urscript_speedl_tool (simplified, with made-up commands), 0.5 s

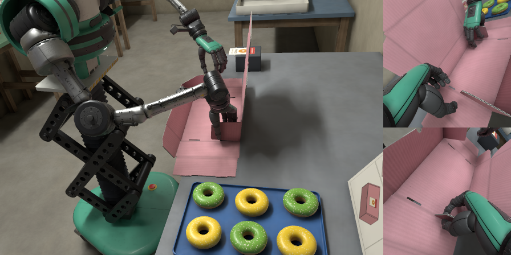R 25 613 840, -3 98 -20, 22 20 96, 24, tips 14 41 123, 21 54 121, 4 108 126, -12 109 120, -28 79 109. L 21 536 1156, 2 99 -16, -70 13 71, 44, tips 15 -17 124, 21 -76 125, 4 -76 125, -12 -77 121, -28 -78 110. Base. Camera 1442, -6 56 82, 99 10 0

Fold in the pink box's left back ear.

right: speedl(in_tool([0.000, 0.000, 0.000, 0.00, 0.00, 0.00]), a=5)
right: rq_move(230)
right: set_thumb([0.000, 0.000, 0.000])
right: set_index([0.000, 0.000, 0.000])
right: set_middle([0.000, 0.000, 0.000])
right: set_ring([0.000, 0.000, 0.000])
right: set_little([0.000, 0.000, 0.000])
left: speedl(in_tool([-0.096, 0.011, -0.022, 0.28, 0.06, 0.54]), a=5)
left: rq_move(137)
left: set_thumb([0.000, 0.000, 0.000])
left: set_index([0.000, 0.000, 0.000])
left: set_middle([0.000, 0.000, 0.000])
left: set_ring([0.000, 0.000, 0.000])
left: set_little([0.000, 0.000, 0.000])
set_base([0.000, 0.000, 0.000])
